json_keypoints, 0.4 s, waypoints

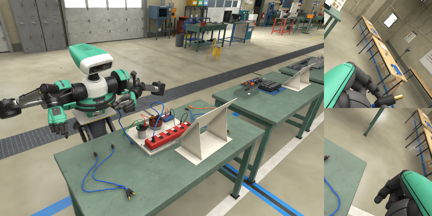R 465 -324 320, 1 1 -100, 99 -14 1, 16, tips 15 25 124, 16 68 125, 6 44 74, -10 40 66, -21 39 60. L 568 -101 442, -1 -99 -15, -100 1 1, 4, tips 16 -34 124, 16 -60 126, 6 -45 63, -10 -43 56, -22 -42 50. Base. Camera 1362 -487 917, -67 57 -48, 63 77 4
{"right": {"points": [464.2, -324.8, 440.2, 447.7, -321.2, 320.1, 483.0, -326.0, 320.3], "thumb": [14.9, 25.3, 124.2], "index": [15.5, 68.0, 125.4], "middle": [6.1, 43.8, 74.4], "ring": [-10.3, 40.3, 65.9], "little": [-21.4, 38.9, 59.6]}, "left": {"points": [569.0, 17.7, 460.8, 555.6, -100.7, 442.4, 579.5, -101.0, 442.1], "thumb": [16.4, -33.5, 124.4], "index": [15.8, -59.6, 125.6], "middle": [6.1, -45.3, 62.7], "ring": [-10.3, -43.0, 55.7], "little": [-21.9, -41.7, 50.5]}, "base": [0.0, 0.0, 0.000]}

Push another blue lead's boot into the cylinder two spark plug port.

{"right": {"points": [464.6, -324.9, 440.1, 448.4, -321.3, 320.0, 483.1, -326.1, 320.2], "thumb": [14.8, 25.7, 124.0], "index": [15.4, 68.2, 125.4], "middle": [6.1, 43.7, 74.4], "ring": [-10.4, 40.2, 66.0], "little": [-21.1, 38.9, 59.7]}, "left": {"points": [538.9, 18.0, 506.3, 528.0, -100.4, 525.3, 548.0, -100.6, 525.0], "thumb": [17.5, -42.6, 122.0], "index": [17.1, -50.8, 123.1], "middle": [6.1, -45.5, 62.9], "ring": [-10.5, -43.3, 55.6], "little": [-21.5, -41.7, 50.4]}, "base": [0.1, 0.0, 0.000]}
